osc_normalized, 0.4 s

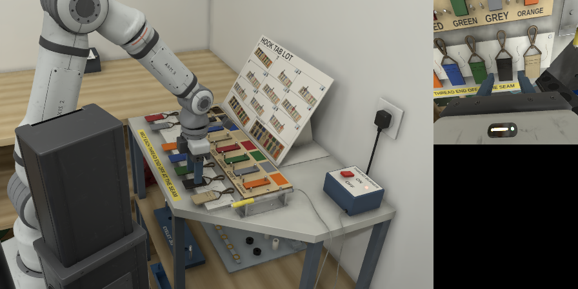R 22 -387 851, 0 1 -100, -93 38 0, 52. Base. Camera -694 226 1533, 61 -59 -53, -68 -73 3

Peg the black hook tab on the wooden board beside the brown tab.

[0.001, -0.005, -0.047, 0.000, 0.000, 0.000, 0.06, 0.000, 0.000, 0.000]
